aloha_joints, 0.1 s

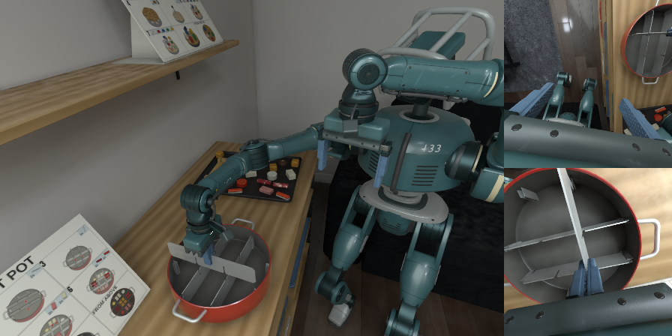R joints 85 35 -73 52 -102 98 -90, 607 -331 126, 0 0 -100, 96 26 0, 2. L joints 143 -4 -114 60 -32 98 -123, 413 -52 402, 0 0 -100, 0 -100 0, 110. Torso joints 317. Base. Camera 919 112 725, -65 -56 -52, -62 78 -6
[2.496, -0.072, -1.993, 1.055, -0.559, 1.704, -2.155, 1.00, 1.484, 0.607, -1.279, 0.901, -1.779, 1.718, -1.568, 0.02, 0.317, 0.000, 0.000, 0.000]

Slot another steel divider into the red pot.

[2.497, -0.071, -1.993, 1.056, -0.559, 1.704, -2.154, 1.00, 1.480, 0.608, -1.279, 0.902, -1.779, 1.714, -1.567, 0.00, 0.317, 0.000, 0.000, 0.000]
